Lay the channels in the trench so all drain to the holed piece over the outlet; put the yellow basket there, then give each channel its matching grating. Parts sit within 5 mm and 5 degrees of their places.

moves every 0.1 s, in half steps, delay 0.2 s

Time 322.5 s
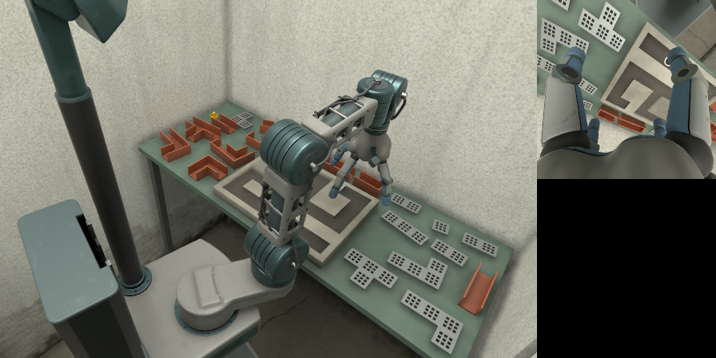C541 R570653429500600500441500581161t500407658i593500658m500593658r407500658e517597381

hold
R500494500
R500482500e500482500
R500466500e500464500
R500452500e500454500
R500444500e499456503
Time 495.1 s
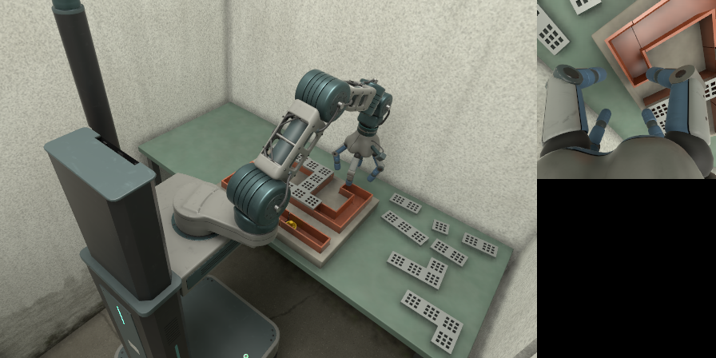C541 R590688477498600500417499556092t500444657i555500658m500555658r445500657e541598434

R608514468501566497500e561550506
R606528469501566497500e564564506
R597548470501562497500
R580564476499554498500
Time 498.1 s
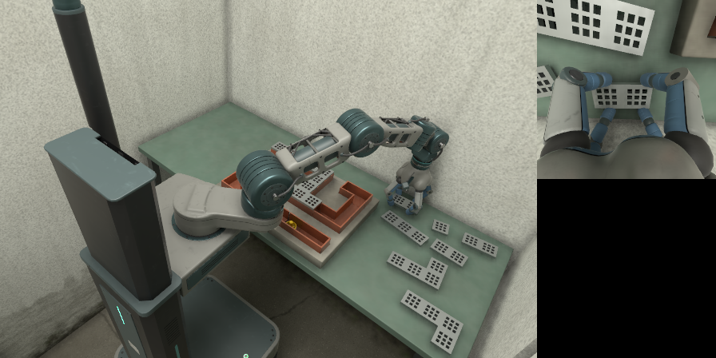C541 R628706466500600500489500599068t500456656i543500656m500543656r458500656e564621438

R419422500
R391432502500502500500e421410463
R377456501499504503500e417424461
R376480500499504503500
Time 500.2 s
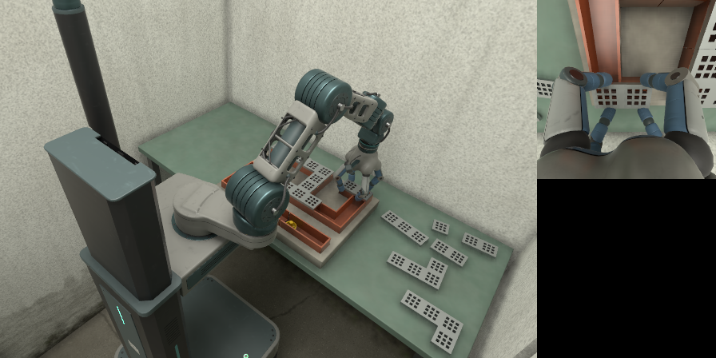C541 R584694467499600500494500600068t500456656i543500656m500543656r458500656e536593427

Ri473501491m502473491r525501492
Ri472501490m502473491r525501492
Ri473501490m502473491r525501492
Ri473501491m502474491r524501492
Ri473501491m502474491r524501492
Rt500508498i486501496m501486496r513501496
Rt500499500i500500499m500499500r501500500
Rt500498500i502500500m500502500r498500500
Rt500496500i504500500m500504500r496500500
Rt500495500i505500500m500506500r493500500
Rt500494501i506500501m500507501r492500501
Rt500497501r494500501
Rt500499501m500503501r497500501
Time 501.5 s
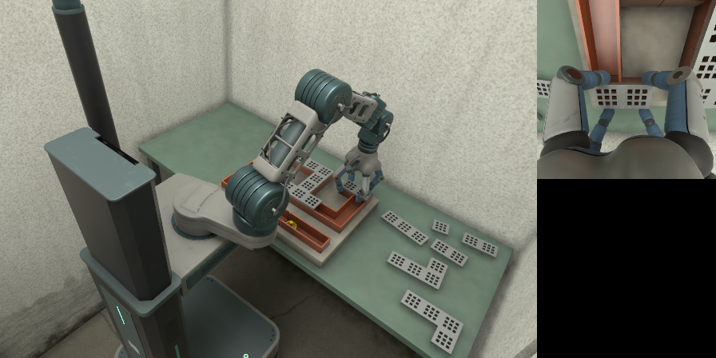C541 R584695467499600500494500600080t500450656i549500656m500548657r452500656e536593427

R500494500m500501500
R500482500
R496460501
R490438499
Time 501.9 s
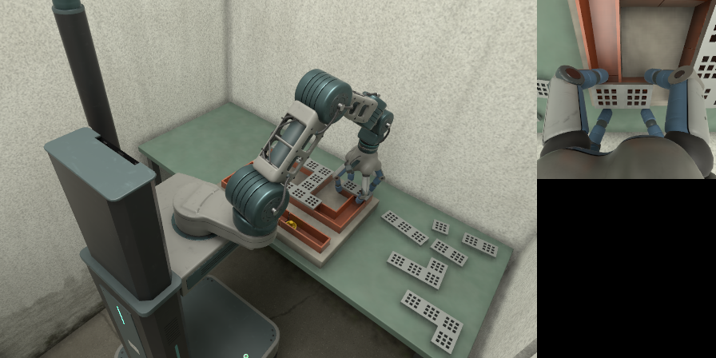C541 R584694467499600500494500600086t500448657i552500657m500552657r448500657e535593427

R471424492
R447420484
R421428478
R404442474500500500500
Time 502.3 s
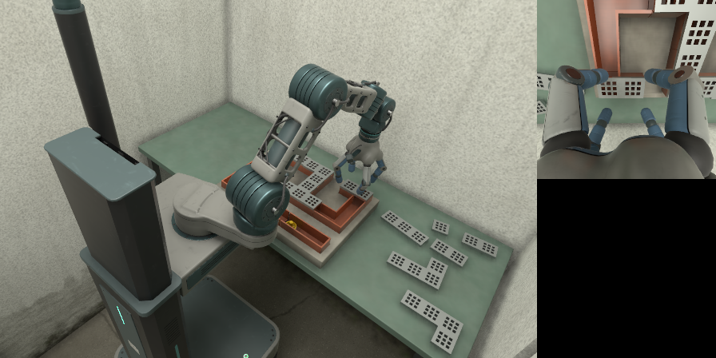C541 R579680466500600500494500600086t500448657i552500657m500552657r448500657e527586421

R397462470
R394482469
R392496470
R392500470
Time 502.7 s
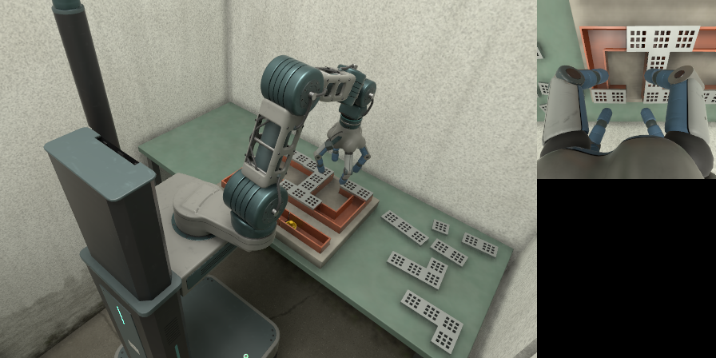C541 R559670460501600501494500600086t500448657i552500657m500552657r448500657e511579409

R399502470
R412502474
R433502482
R460500490
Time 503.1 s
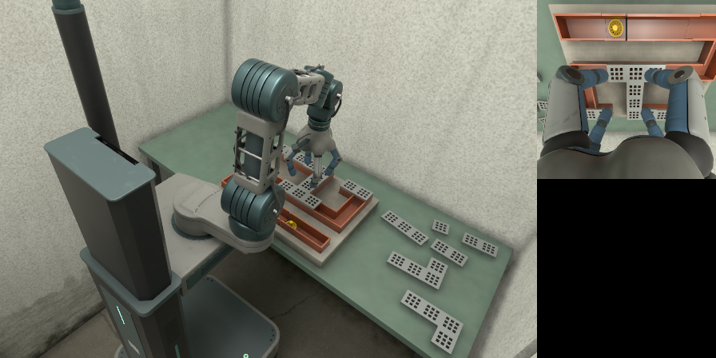C541 R538670454501600500494500600086t500448657i552500657m500552657r448500657e500577396

R482500495
R494502499
hold
R500500500500500500500
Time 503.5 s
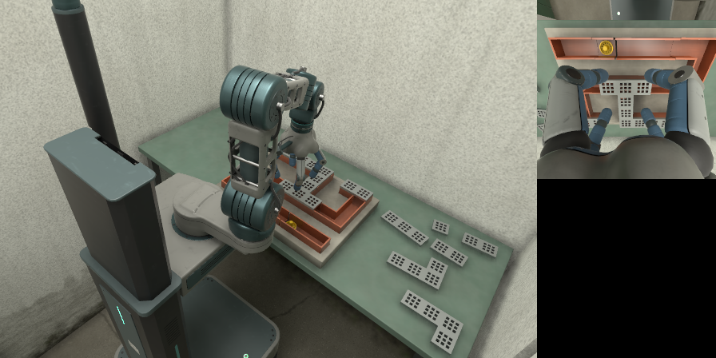C541 R530670452500600500494500600086t500448657i552500657m500552657r448500657e498577393

hold
hold
B499500497
B498500490
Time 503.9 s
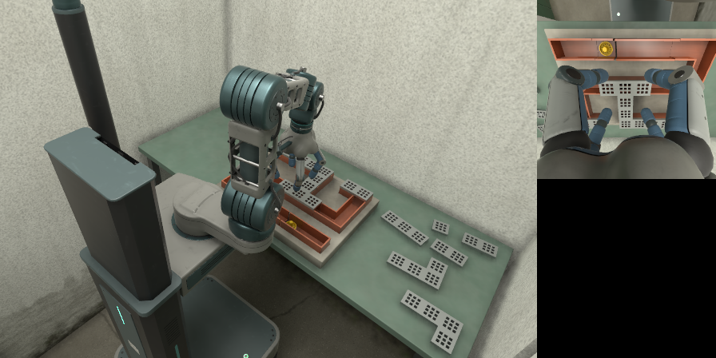C541 R530670452500600500494500600086t500448657i552500657m500552657r448500657e498577393

B496500482
B494500475
B493500469
B492500463
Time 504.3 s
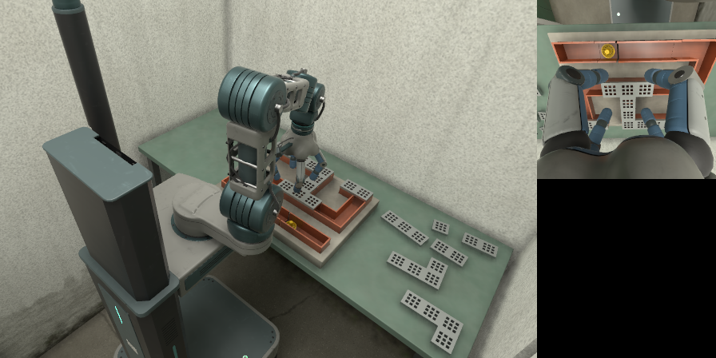C541 R531670448500600500497500600086t500448657i552500657m500552657r448500657e497577389

B490500457
B489501451
B488501446
R502500499 B486501442
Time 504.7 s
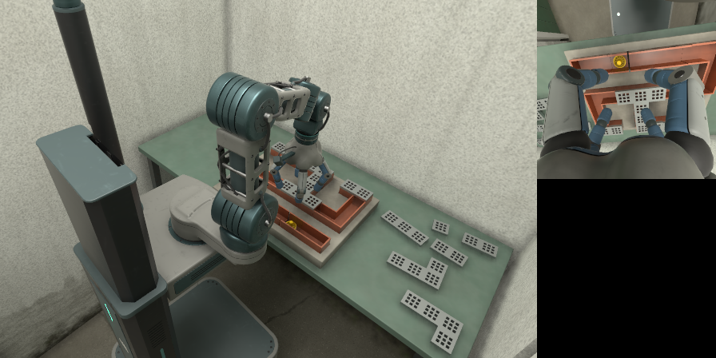C541 R533670436500600500509500600086t500448657i552500657m500552657r448500657e491577381

B485501437
B484501432
B484501429
B483501426
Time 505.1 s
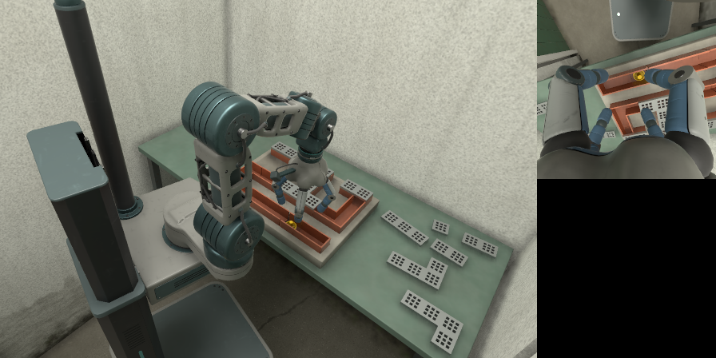C541 R532670416500600500528500596086t500448657i552500657m500552657r448500657e481577370

B482501423
B481502420
B481502418
B481502418
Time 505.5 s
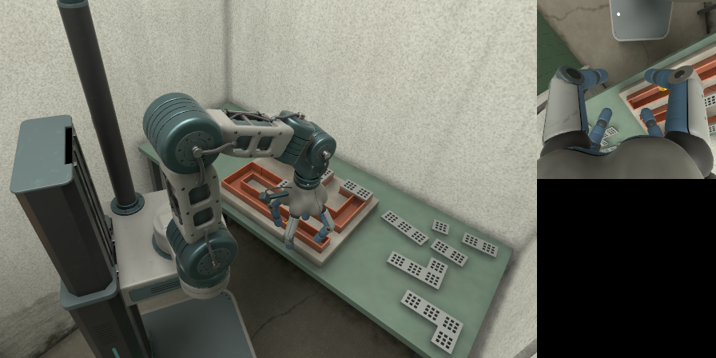C541 R527670393500600500549500587086t500448657i552500657m500552657r448500657e466577360

B481502419
B481502419
B482502420
B482502422
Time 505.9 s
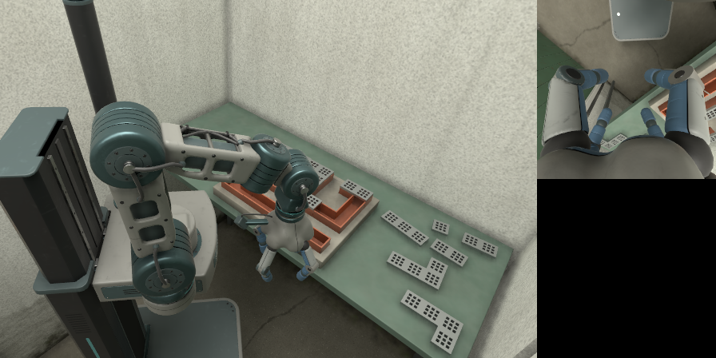C541 R515670369500600500570500571086t500448657i552500657m500552657r448500657e447577353

R500500500 B482502423
B482502426
B483502429
B485502433
